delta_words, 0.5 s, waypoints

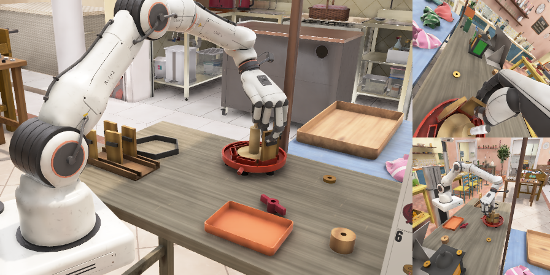R 198 460 1183, 1 100 0, 54 -1 -84, 7, tips 21 51 176, 34 80 178, 9 80 178, -14 61 80, -31 59 72. Base. Camera 589, 1 37 93, 100 -2 0

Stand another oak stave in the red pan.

R up 1 near 1 tipaway 0 open 3t500498500i500502500m500502500r500500500l501500500 B500500500
